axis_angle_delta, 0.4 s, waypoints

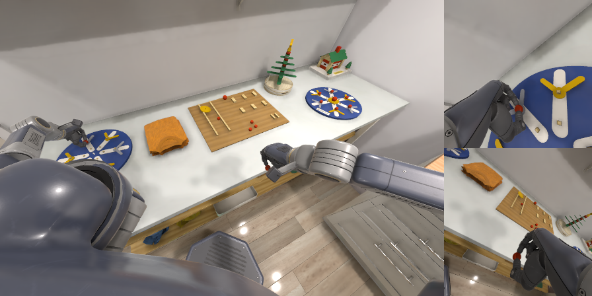R 393 -38 132, 0 0 -100, 77 64 -1, 5, tips 17 32 107, 18 60 108, 6 46 63, -10 43 56, -22 42 51. L 303 808 19, 0 0 -100, -70 -71 0, 5, tips 17 -32 107, 18 -60 108, 7 -45 63, -10 -43 56, -22 -42 51. Base. Head 20 53. Camera 102 27 584, 56 20 -80, 34 -94 0

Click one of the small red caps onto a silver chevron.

right position: 0.0 0.0 0.0; gripper: 0.0; thumb: 0.0 0.4 -0.3; index: 0.1 -0.6 -0.4; middle: 0.0 0.0 0.0; ring: 0.0 0.0 0.0; little: 0.1 0.0 0.0
left position: 0.0 0.0 0.2; rotation: 0.29 0.96 0.03 0.1; gripper: 0.0; thumb: 0.2 -1.7 -0.9; index: 0.4 1.7 -1.0; middle: 0.0 0.0 0.0; ring: 0.0 0.0 0.0; little: 0.0 0.0 0.0
base: 0.0 0.0 0.0
head: -0.2 0.0
